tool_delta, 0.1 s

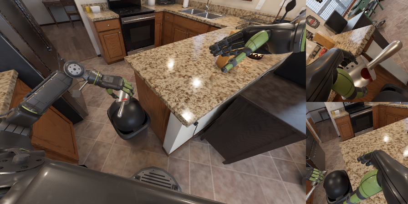R 199 157 305, -74 67 6, 8 -1 100, 96, tips 15 -12 123, 21 106 124, 4 106 125, -13 107 122, -28 104 102. L -148 397 364, 25 96 13, -97 25 1, 61, tips 15 -10 124, 21 -84 125, 5 -86 125, -12 -88 122, -28 -86 109. Camera 1380, 0 77 64, 100 0 0

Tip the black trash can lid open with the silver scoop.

R500500500 L531521519501501502486t501466494i499519497m500511498r500506500l500501500
